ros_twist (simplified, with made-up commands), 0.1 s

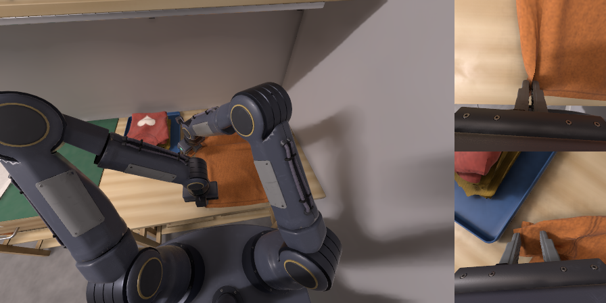R 525 108 818, 29 25 -92, 65 -76 0, 32. L 272 51 820, 0 -1 -100, -2 -100 1, 4. Base. Head -7 54. Camera 44 -8 1451, 58 -7 -81, -12 -99 0

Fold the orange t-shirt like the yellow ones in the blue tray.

right_twist: {linear: {x: 0.008, y: -0.002, z: 0.001}, angular: {x: -0.01, y: -0.06, z: 0.00}}
right_gripper: {position: 0.022}
left_twist: {linear: {x: 0.000, y: 0.000, z: 0.000}, angular: {x: 0.00, y: 0.00, z: 0.00}}
left_gripper: {position: 0.006}
cmd_vel: {linear: {x: 0.000, y: 0.000}, angular: {z: 0.00}}
head: {pan: 0.00, tilt: 0.00}
